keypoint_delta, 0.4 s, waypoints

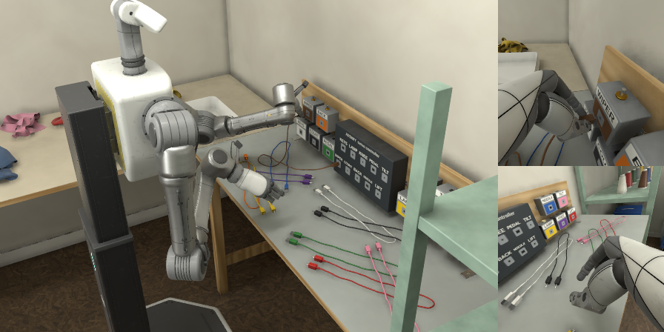R 47 994 1479, 53 70 47, 66 0 -75, 12, tips 15 31 134, 17 70 136, 7 47 80, -11 44 71. L 159 937 1935, 54 79 29, 47 0 -88, 1, tips 17 -39 134, 17 -63 136, 7 -49 68, -11 -47 60. Base. Camera 1916, -2 52 86, 100 4 0

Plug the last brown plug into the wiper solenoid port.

R500500500497500503503500496t501500500i500501500m500500500r500499500 L508500504498501503502501495t503478492i504522491m500500500r500500500 B500500500
